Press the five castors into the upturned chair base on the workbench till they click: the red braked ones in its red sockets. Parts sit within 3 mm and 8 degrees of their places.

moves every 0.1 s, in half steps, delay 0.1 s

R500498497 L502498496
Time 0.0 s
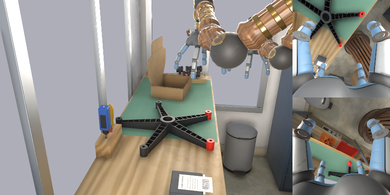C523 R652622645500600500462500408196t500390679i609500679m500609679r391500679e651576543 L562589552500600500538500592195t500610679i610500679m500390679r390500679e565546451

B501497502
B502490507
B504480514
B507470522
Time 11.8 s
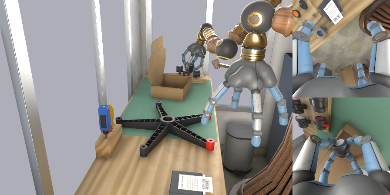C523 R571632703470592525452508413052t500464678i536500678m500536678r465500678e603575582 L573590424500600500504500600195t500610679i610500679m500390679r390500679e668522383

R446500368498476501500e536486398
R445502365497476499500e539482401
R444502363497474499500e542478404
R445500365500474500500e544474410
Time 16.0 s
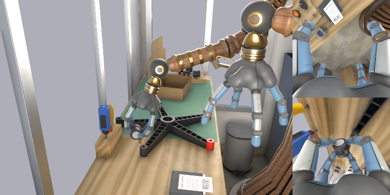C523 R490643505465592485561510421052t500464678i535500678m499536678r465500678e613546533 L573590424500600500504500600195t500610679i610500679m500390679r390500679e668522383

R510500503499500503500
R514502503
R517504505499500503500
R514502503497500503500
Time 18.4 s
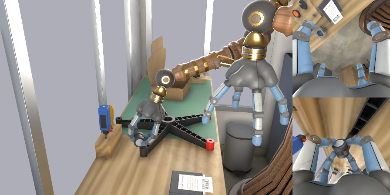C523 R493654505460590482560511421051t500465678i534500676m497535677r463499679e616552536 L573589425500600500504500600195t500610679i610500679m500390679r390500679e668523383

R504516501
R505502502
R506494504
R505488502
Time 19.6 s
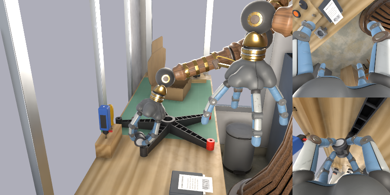C523 R494653505461591482560510421052t500464678i535500677m498536678r464499678e618552534 L573590424500600500504500600195t500610679i610500679m500390679r390500679e668522383

R503492503t500499500i501500500r499500500
R501470504t500498499i501500499m500501499r499500499e494482489
R504444511t500498499i501500499m500501499r499500499
R518436549499504498500t500494500i504499499m501504499r493500500
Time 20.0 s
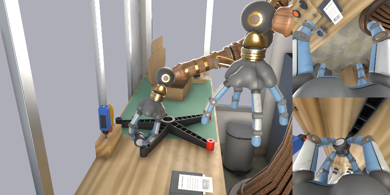C523 R494649506461590482560510421058t500462678i540501679m498539679r463499678e620550531 L572590424500600500504500600195t500610679i610500679m500390679r390500679e668522383

R532444590499508496500t500493501i507498500m502507500r492500501e542498474
R543466620497514497500i507499501m502506501e540506481
R547488636496520495500t500497501e533514492
R550500644495524493500r498501500e522518501
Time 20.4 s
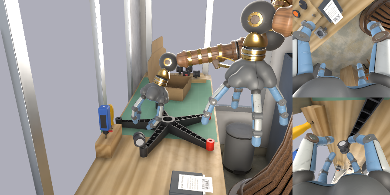C523 R500639525461591483554508416071t500455678i545500678m499545679r455499679e630551527 L573589424500600500504500600195t500610679i610500679m500390679r390500679e668522383

R550502644495526493500t500499500e514516503
R550500644497526492500e505514509
R550500646497524492500e496514512
R551500647495524493500e488512515
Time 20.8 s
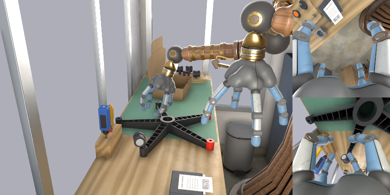C523 R510639556462592487538503407072t500454679i546500678m500546679r454500679e632555528 L572589424500600500504500600195t500610679i610500679m500390679r390500679e668522383

R551502647495524493500e481512519
R548500646496526495500e475512524
R550500644496526495500e468512529
R550500644495524493500e459514534
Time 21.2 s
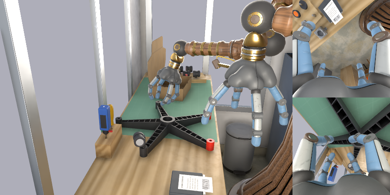C523 R521639587463592490520498402072t500454679i546500678m500546679r454500679e627557533 L573590424500600500504500600195t500610679i610500679m500390679r390500679e668522383

R550500644495524493500e453514540
R550500644495524493500e449514548
R547498642496524495500e447514553
R547498642496524495500e443514561
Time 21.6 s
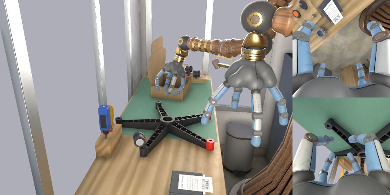C523 R531639618466594493502493400072t500454679i546500678m500546679r454500679e616561543 L573589424500600500504500600195t500610679i610500679m500390679r390500679e668523383

R549498642496524495500e442514570
R549498642496524495500e443514578
R549500642496524495500e444512586
R547500642496524495500e444512592
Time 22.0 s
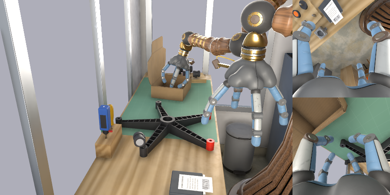C523 R541639649468595496484490402072t500454679i546500678m500546679r454500679e604564560 L573590424500600500504500600195t500610679i610500679m500390679r390500679e668523383

R546498641496524495500e447510600
R548498640496524495500e451506605
R549498642496524495500e455502612
R549500642496524495500e462500618
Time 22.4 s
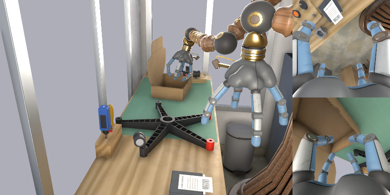C523 R551639680472596497466487407072t500454679i546500678m500546679r454500679e592565584 L573589424500600500504500600195t500610679i610500679m500390679r390500679e669523383

R547498643497524497500e478506621
R546496639497524497500e514536622
R546498632497524497500e524536619
R545502626497522497500e507506614
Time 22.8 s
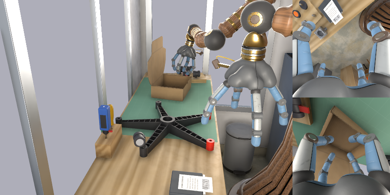C523 R562639711476597498449486415072t500454679i546500678m500546679r454500679e592570612 L572590424500600500504500600195t500610679i610500679m500390679r390500679e669523383

R542500627499522496500e492478613
R540498628499522496500e493468615
R542498627499522496500e500466619
R542498627499522498500e508462623
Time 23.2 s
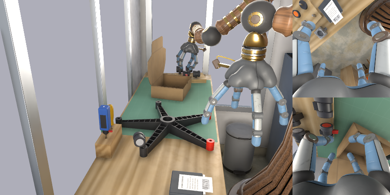C523 R571639738479598499435485425072t500454679i546500678m500546679r454500679e591564639 L573590424500600500504500600195t500610679i610500679m500390679r390500679e669523383

R540498630499522498500e517458624
R539496626499522496500e528456624
R533496605499520496500e532460606
R525498582499514498500e534468581
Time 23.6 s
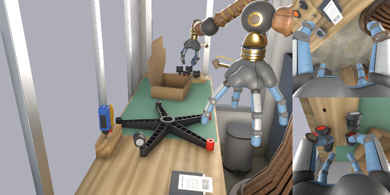C523 R580639766482598499424485437072t500454679i546500678m500546679r454500679e597554666 L573589425500600500504500600195t500610679i610500679m500390679r390500679e669523383

R515504558502510499500e527478556
R510508539502508499500
R502506518
R500504506503502501500
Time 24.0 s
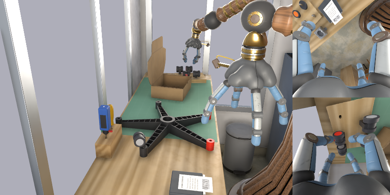C523 R584641778483599499419485443072t500454679i546500678m500546679r454500679e603551677 L573589425500600500504500600195t500610679i610500679m500390679r390500679e669523383

hold
hold
hold
hold
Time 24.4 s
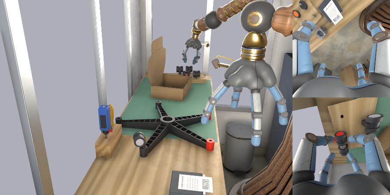C523 R584641778483598500419486443072t500454679i546500678m500546679r454500679e603551676 L573589425500600500504500600195t500610679i610500679m500390679r390500679e668523383

hold
R499500496
hold
hold
hold
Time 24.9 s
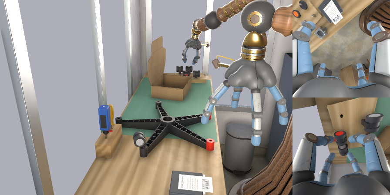C523 R583642778483598500419486443072t500454679i546500678m500546679r454500679e602551676 L573589425500600500504500600195t500610679i610500679m500390679r390500679e669523383

R497514499
R496532499500502500500
R497542499
R500544500
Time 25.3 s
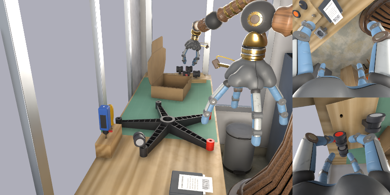C523 R583646778483599500418486444072t500454679i546500678m500546679r454500679e605553677 L573589425500600500504500600195t500610679i610500679m500390679r390500679e669523383

R502542499
R504536499
R502524499
R502514499
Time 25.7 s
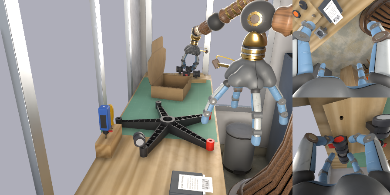C523 R583655778483599500418486444072t500454679i546500678m500546679r454500679e609555680 L573589425500600500504500600195t500610679i610500679m500390679r390500679e669523383

R502506499
hold
hold
hold
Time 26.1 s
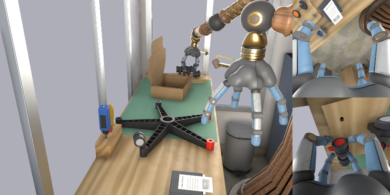C523 R583657778483598500418486444072t500454679i546500678m500546679r454500679e609555680 L573589425500600500504500600195t500610679i610500679m500390679r390500679e668523383

R502500499t500504500i496500500m500495500r505500500
hold
R502500499t500504500i496500500m500495500r505500500
Rt500505500i496500500m500495500r505500500
Ri496500500m500495500r505500500
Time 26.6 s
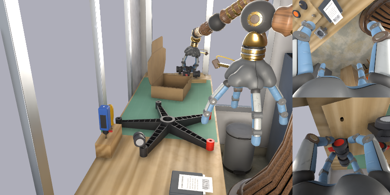C523 R582657778483598500418486444063t500458679i542500678m500541679r459500679e609555680 L573589425500600500504500600195t500610679i610500679m500390679r390500679e669523383

Rt500504500i496500500m500495500r505500500
Rt500505500i496500500m500495500r505500500
Rt500499500i496500500m500499500r505500500
Rt500499500i496500501r502499500
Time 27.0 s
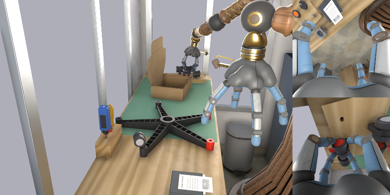C523 R583657778483598500418486444056t500462679i538500679m500537680r463501679e609555680 L573589425500600500504500600195t500610679i610500679m500390679r390500679e668523383

Rt500506498i494500498m500491497r508499497
R502496499t500517494i480500491m500477490r522499490
R502488499t500525488i468500482m500466482r534500481
R502472499t500526487i465501480m500464480r536500479e483488495
